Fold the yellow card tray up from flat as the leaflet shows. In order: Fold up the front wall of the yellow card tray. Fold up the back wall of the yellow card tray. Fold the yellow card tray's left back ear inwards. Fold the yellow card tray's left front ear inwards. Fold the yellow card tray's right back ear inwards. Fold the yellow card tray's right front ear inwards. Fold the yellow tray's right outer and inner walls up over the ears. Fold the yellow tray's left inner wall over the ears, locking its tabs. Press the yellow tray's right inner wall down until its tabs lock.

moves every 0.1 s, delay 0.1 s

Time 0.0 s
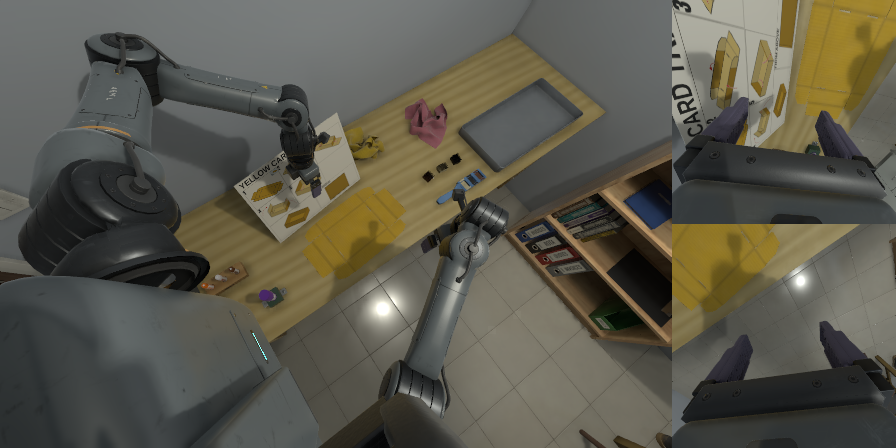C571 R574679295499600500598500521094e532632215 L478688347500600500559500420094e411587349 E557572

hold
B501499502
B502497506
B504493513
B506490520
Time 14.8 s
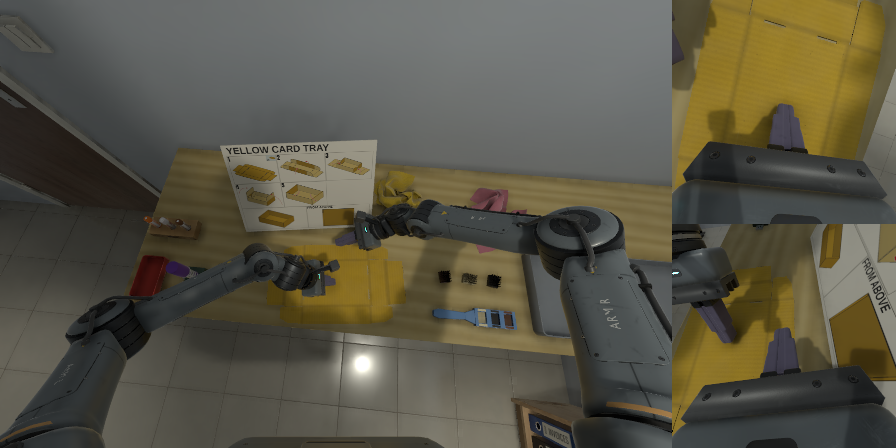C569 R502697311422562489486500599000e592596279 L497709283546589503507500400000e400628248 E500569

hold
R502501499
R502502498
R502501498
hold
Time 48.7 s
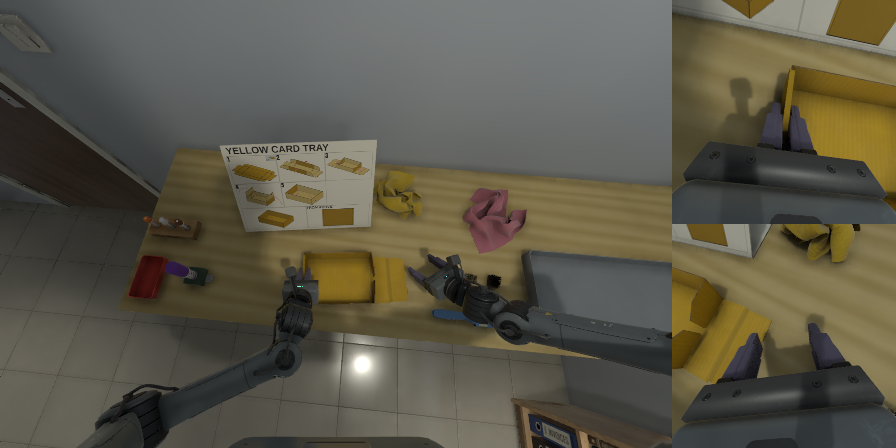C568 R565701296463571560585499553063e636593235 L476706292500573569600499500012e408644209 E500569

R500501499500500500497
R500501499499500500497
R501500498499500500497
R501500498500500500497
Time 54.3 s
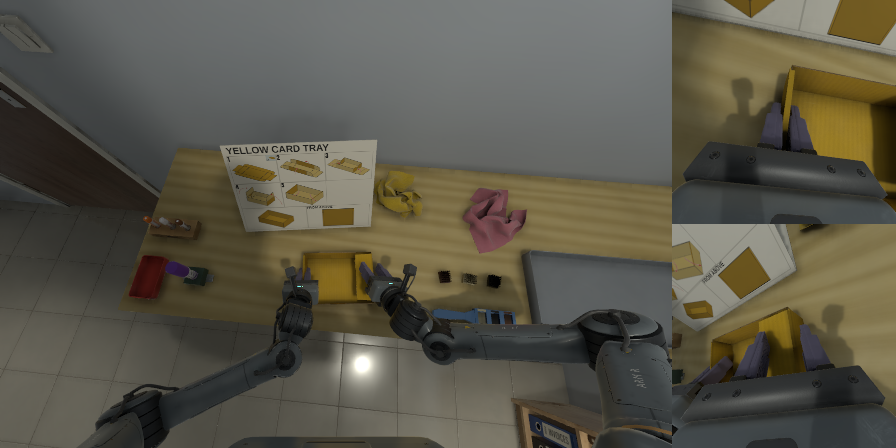C569 R525696293471565570591541500044e616618243 L476706292500573568600500501012e409644209 E500569

R500508498
R501505499
hold
hold
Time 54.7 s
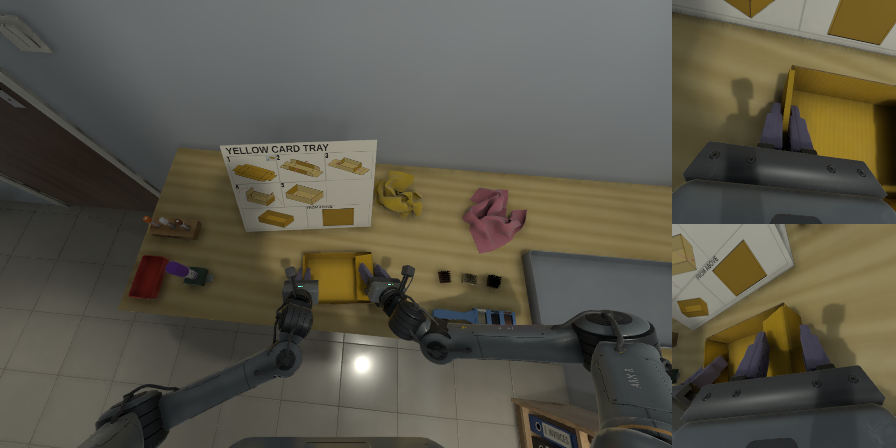C569 R525699293471565570591541501044e615619243 L476706292500573568600500501012e409644209 E500569

hold
hold
hold
R501501498
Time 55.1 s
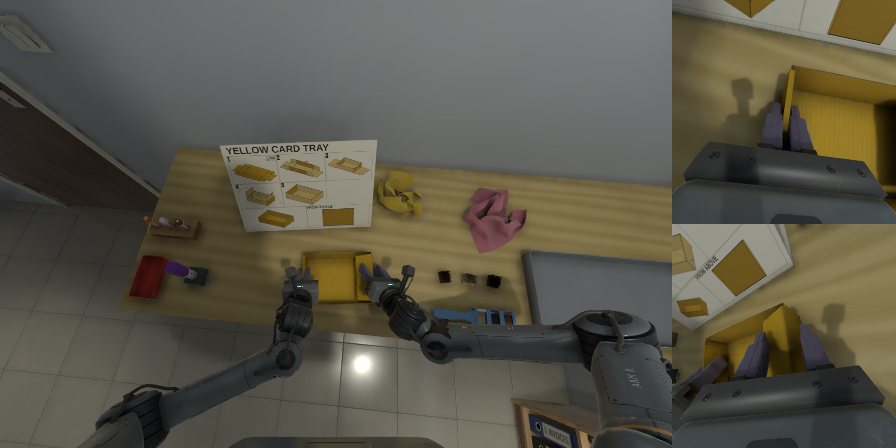C569 R525699293471565570591541501044e616619243 L476706292500573568600500501012e409644209 E500569

hold
hold
R500501498500500499494
R500503498500500491500
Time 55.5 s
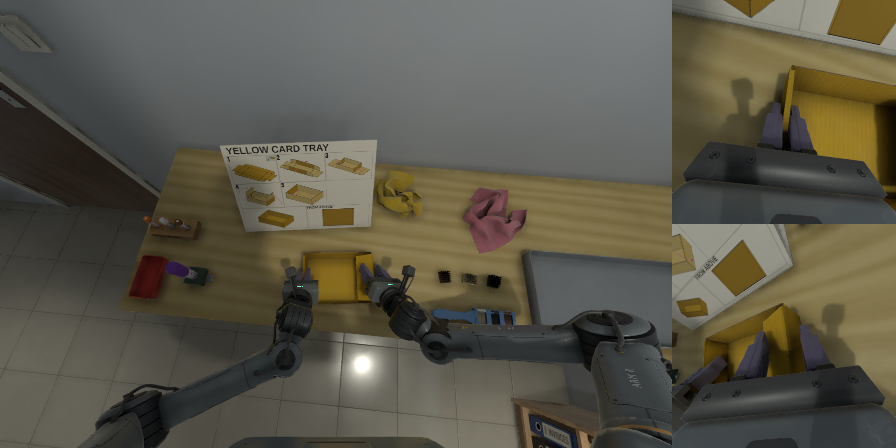C569 R526699293471565570591540501044e615619243 L476706292500573568600500501012e408644209 E500569

R501505498500500483484e483508511
R502506498500500480500
R504507499500500480491
R506508499500500482500
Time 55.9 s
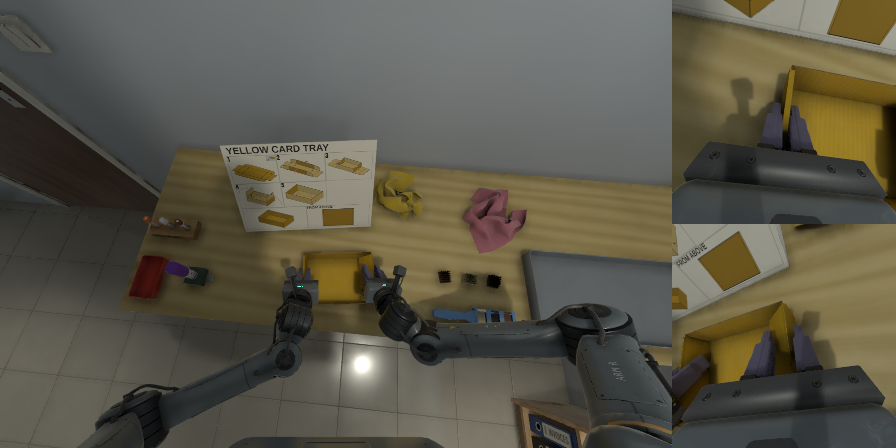C569 R526701292487570570599517501024e607623248 L476706292500573568600500500012e409644209 E500569

R507508499500500486477
R505505498500501492500
R503503499
hold
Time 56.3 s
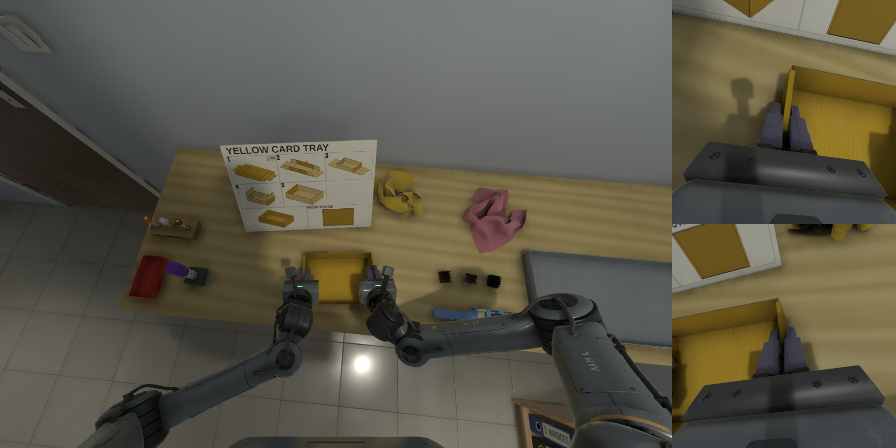C568 R528703292499571571600501501009e602625250 L476706292500573568600500500012e409644209 E500569

hold
hold
hold
hold
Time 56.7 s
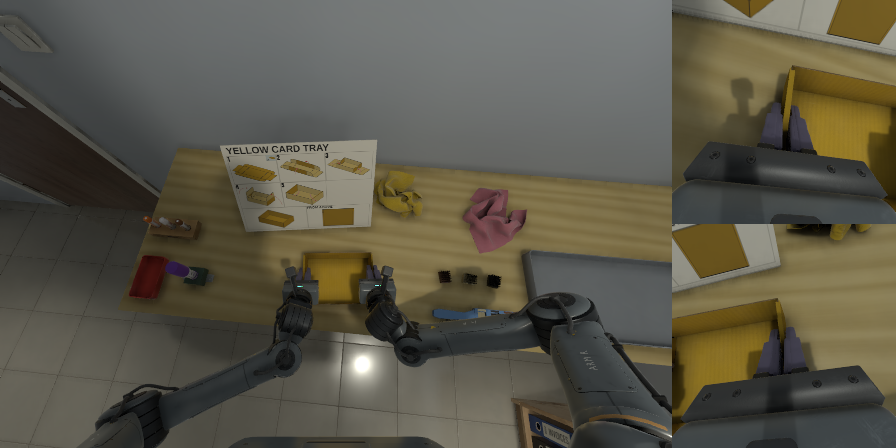C569 R528703292499571570600500501009e602625251 L476706292500573568600500500012e409644209 E500569

hold
R502502499500500500500
hold
hold
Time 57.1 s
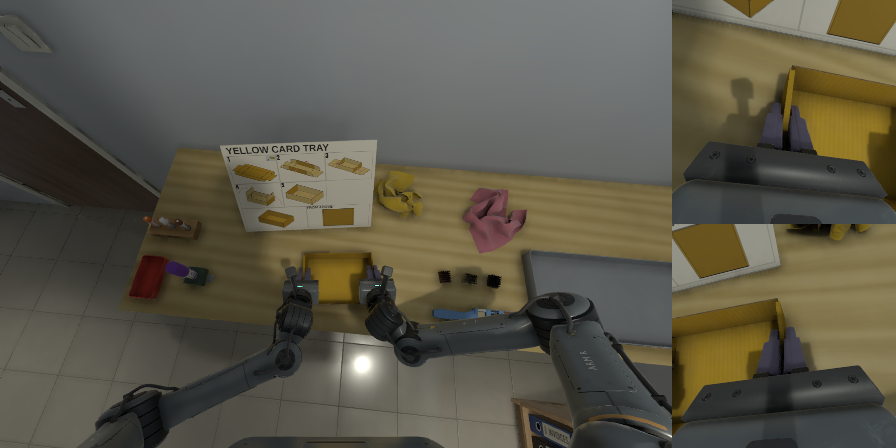C569 R528703292500571570600500501009e602625251 L476706292500573568600500500012e409644209 E500569

hold
hold
R502507499500500500506
R502511499
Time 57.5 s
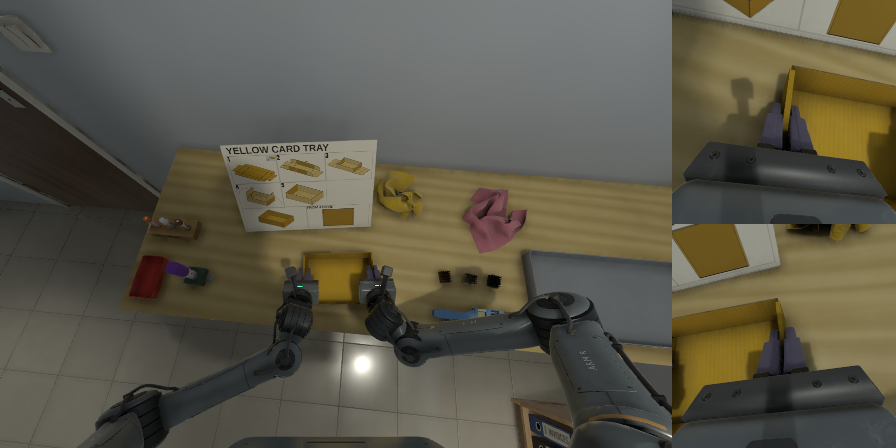C569 R528703292500571570600500501009e602625251 L476706292500573568600500500012e409644209 E500569

R502516499
R502521499500500500500
R502524498
R502521498500500500506
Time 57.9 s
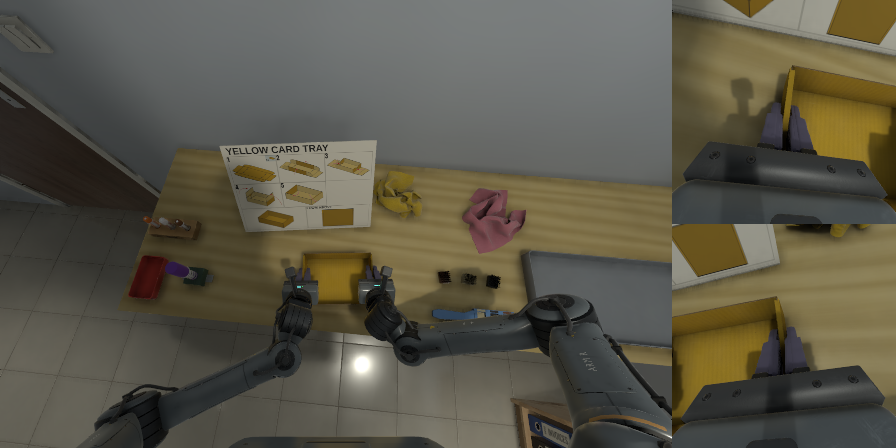C568 R528705292500571570600500501011e601626250 L476706292500573568600500500012e408644208 E500569

hold
R502515499503500500506
R502511499
R502506499
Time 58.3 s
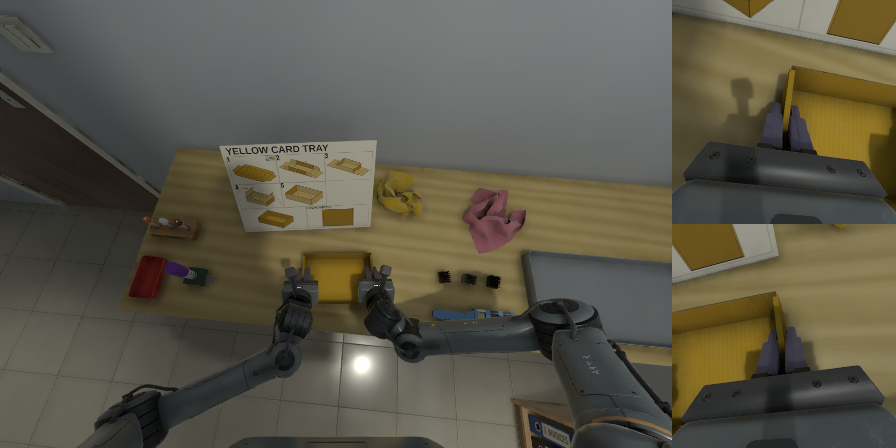C568 R528706292500574568600500500011e603626248 L476706292500573568600500500012e408644208 E500569

R502505499
hold
hold
R502503499504500500540 L499505501503500501540
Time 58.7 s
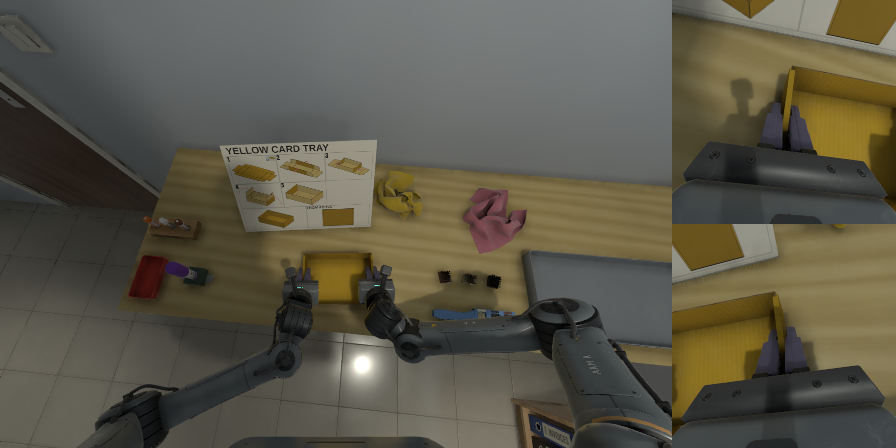C568 R528706292500573568600500500011e603626248 L476706292500573569600500500012e408644208 E500569

R502502500504500500540 L499503503503500501540
R501500500504500500540 L499501504503499501540
R501499500504500500540 L499500504503499501540
R501497501503499500540 L499498504502499500540
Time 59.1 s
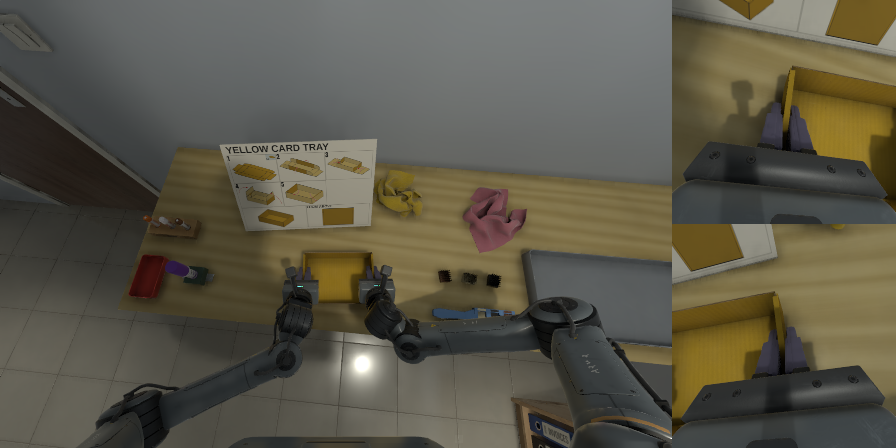C569 R528705292500572569600500500021e602626249 L476705292500572569600500500011e409644209 E500569

R500497501502499500535 L499497503502499500540
R500498501 L500497502502499500540
R500499501 L500499501501500500531
hold
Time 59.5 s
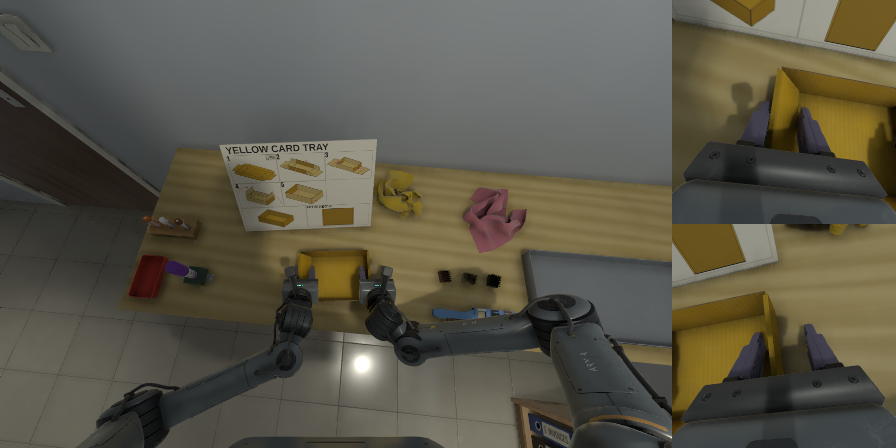C569 R528704292500572570600500500056e602625250 L476704293500571571600500501047e409644209 E500569

hold
hold
hold
hold
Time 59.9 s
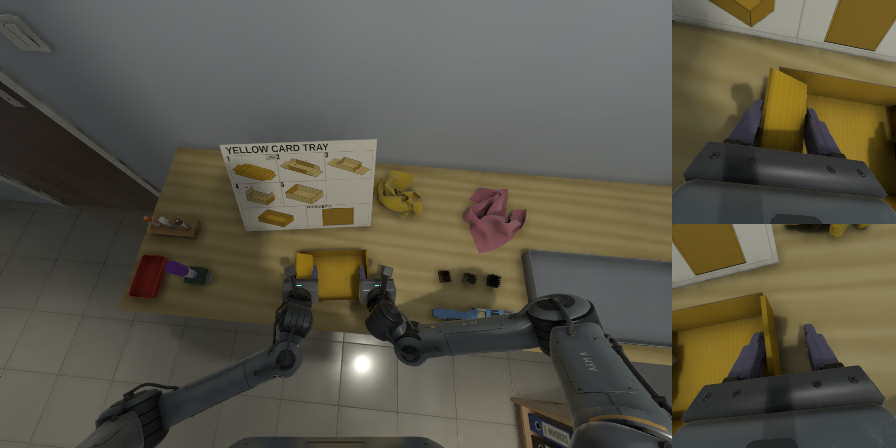C569 R528704292500571570600500501056e602625250 L476704293500571571600500500056e408644209 E500569

hold
hold
hold
R499500501
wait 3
R493502503500499500460
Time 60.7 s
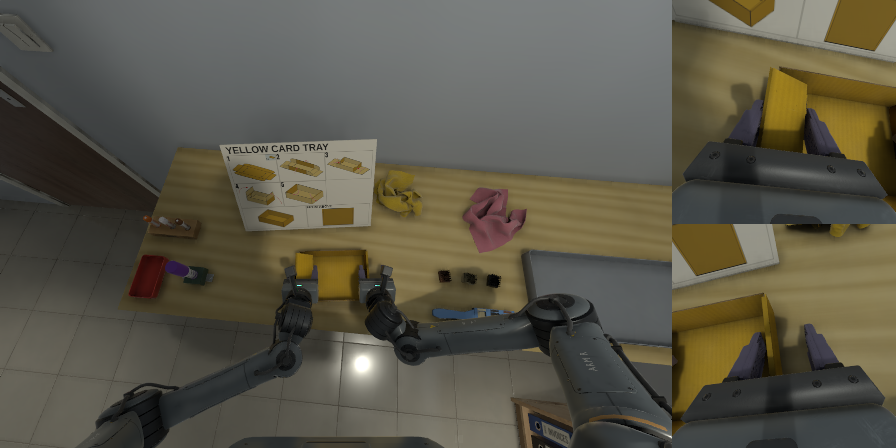C569 R528704293500571570600500501056e602625250 L476704293500571571600500500056e408644209 E500569

R487503505500499500460
R489503504500499501460
R496503501
L501500500500500500497
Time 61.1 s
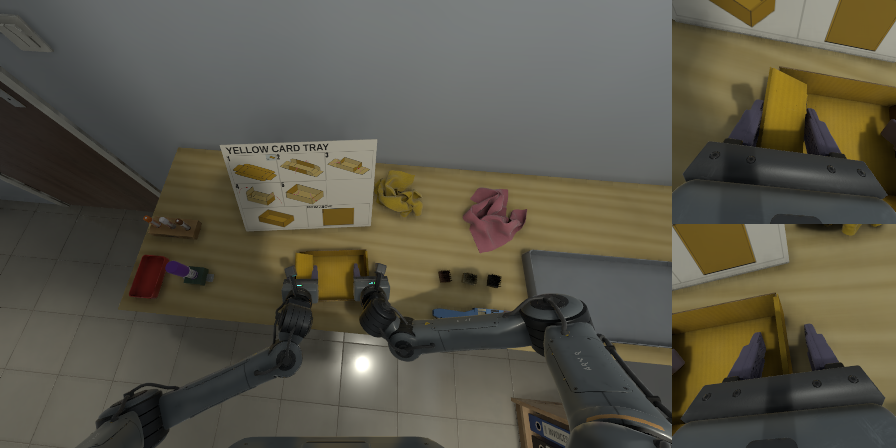C569 R524705294498571570600500502047e600627250 L476704293500571571600500500057e408644209 E500569

R501503500501500499462 L501500500500500500520
hold
R501502500
hold
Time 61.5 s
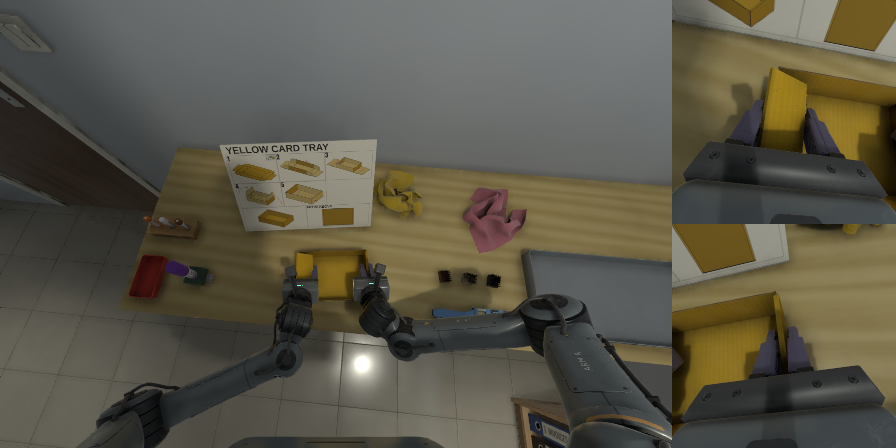C569 R524706294499572570600500502015e599627250 L476704293500571571600500500055e409644209 E500569

R501502500501500500500
R501502500501500500497
hold
hold
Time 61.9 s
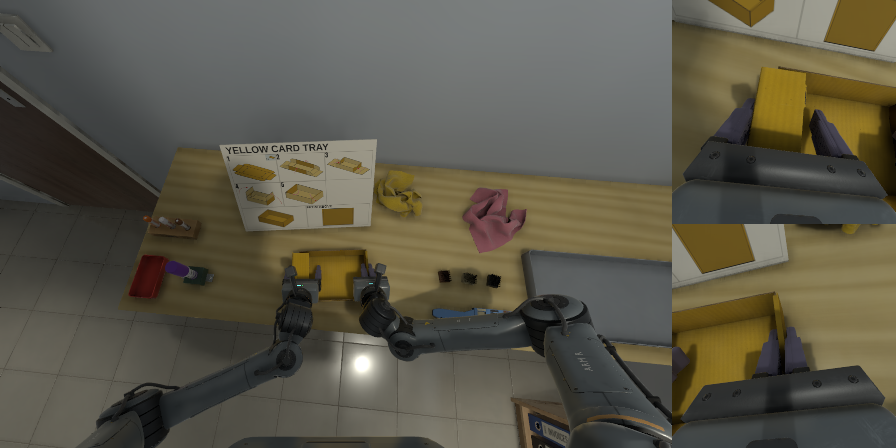C569 R524705294499572570600500502011e600627250 L476704293500571571600500500077e409644209 E500569

hold
L502497501500499495500
L504494503500498488500
L504491503500499485500
L504489501501500483500
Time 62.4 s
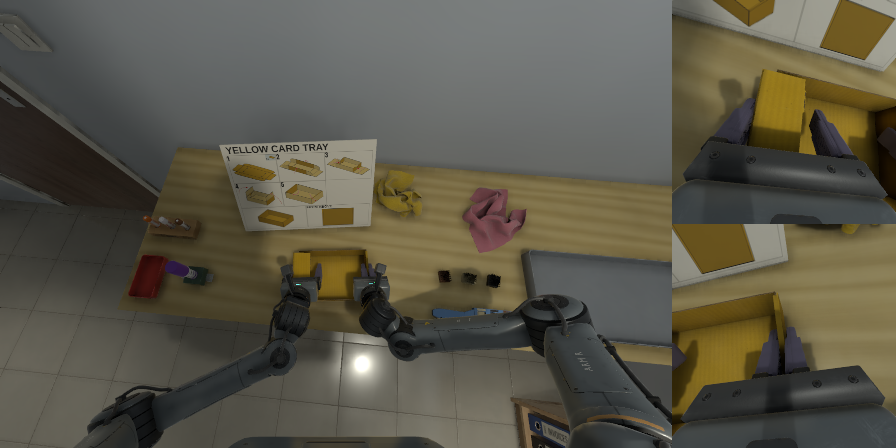C569 R524705294499572570600500502011e599627250 L477703294507570571599488502077e406643208 E500569

L503488500501500483500
L501489499500500484500
L500490499500501488500
L500492500500501492500
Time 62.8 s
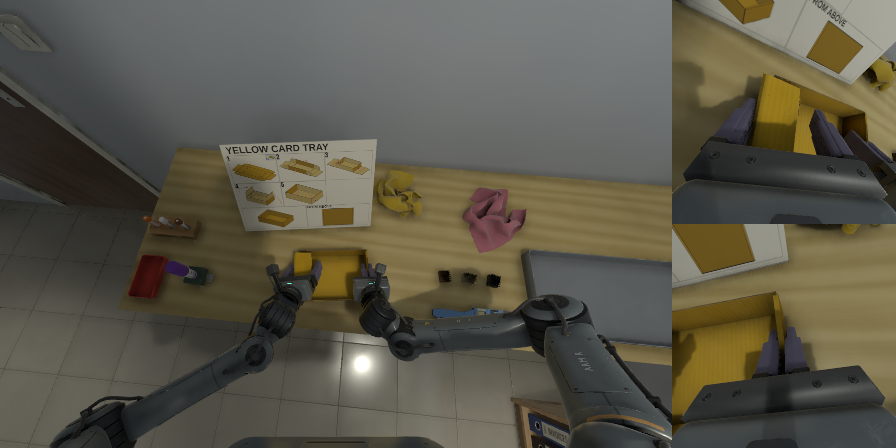C569 R524705294499572570600500502011e600627250 L478697294525566571593463502077e395638204 E500569

L500495500500500496500
hold
hold
hold
L498499500500500500467
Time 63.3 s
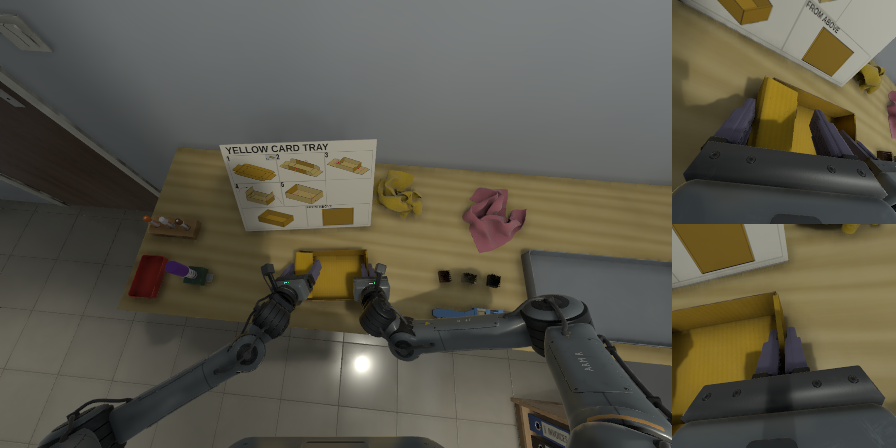C569 R524705294499572570600500502011e600627250 L478696294527565571592460502077e394637204 E500569

L496498500
L494499500
L493500500
L494500500
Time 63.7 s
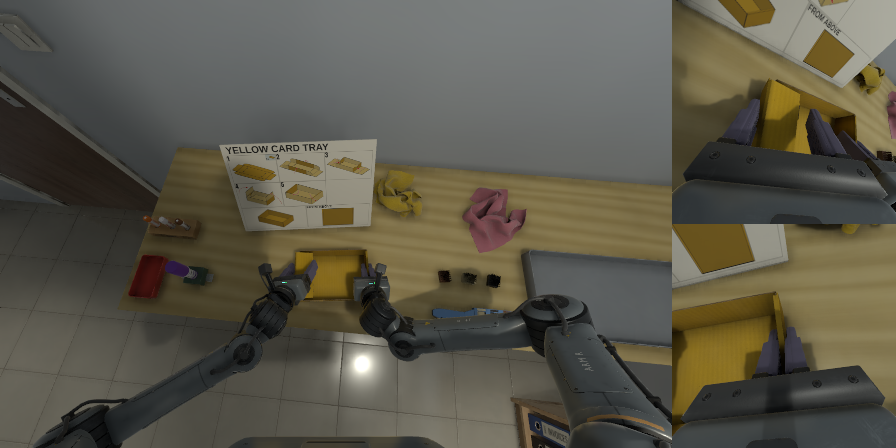C569 R524705294499572570600500502011e600627250 L476695294527565571592460502051e392636204 E500569

L496502500e499499496
L498505500
L500507499
L501508499
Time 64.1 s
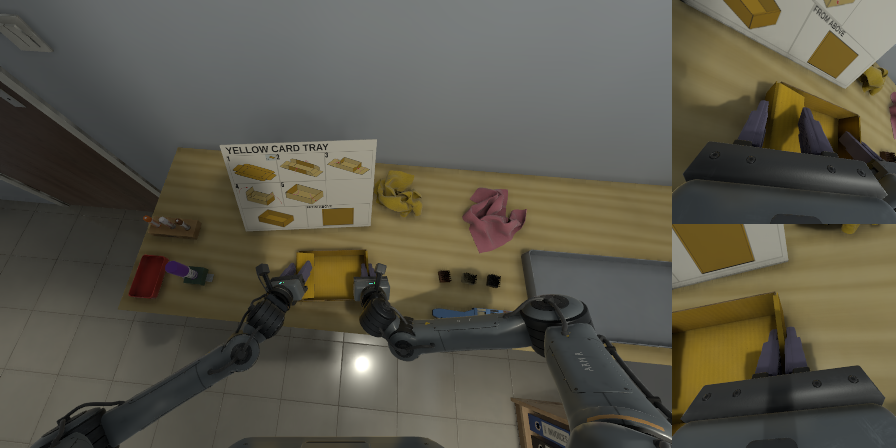C569 R524706294499572570600500502011e600627250 L475697294527565571592460502044e392636203 E500569

L500508499
hold
L500502500
hold
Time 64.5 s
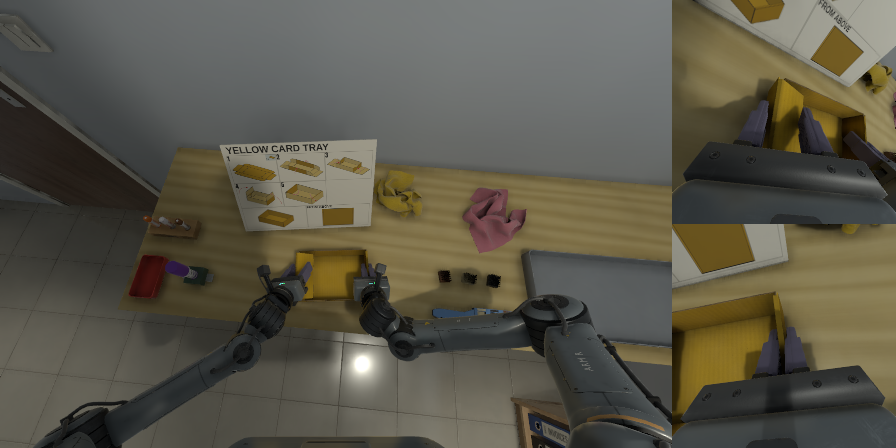C569 R524706294499572570600500502011e600627250 L475699294527565571592460502044e393636203 E500569

hold
L500502499500500508490
L500504499500500517490
L499506499499500520484
